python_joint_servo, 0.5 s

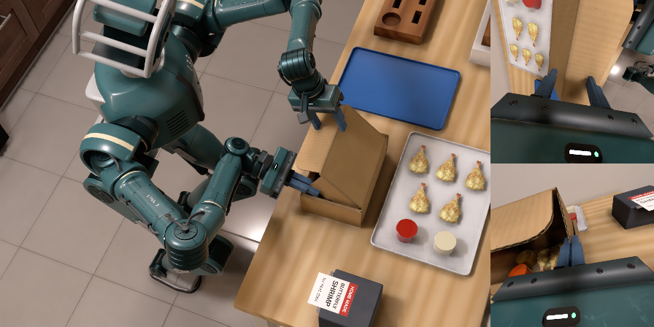R joints 103 34 -111 133 -165 95 111, 497 -107 99, 97 -4 -25, -5 -100 -2, 2. L joints 110 15 -79 86 -90 101 -20, 492 17 193, 33 0 -94, -94 2 -33, 55. Torso joints 254. Base. Camera 781 -859 1563, -27 45 -85, 93 36 -11
right.servo_j([1.796, 0.586, -1.942, 2.320, -2.878, 1.657, 1.935])
right.gripper.move(0.002)
left.servo_j([1.923, 0.259, -1.383, 1.502, -1.572, 1.760, -0.345])
left.gripper.move(0.055)
torso.move(0.254)
base.move(0.000, 0.000, 0.000)

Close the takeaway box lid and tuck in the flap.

right.servo_j([1.798, 0.585, -1.934, 2.314, -2.860, 1.656, 1.930])
right.gripper.move(0.000)
left.servo_j([1.849, 0.226, -1.428, 1.384, -1.589, 1.723, -0.434])
left.gripper.move(0.037)
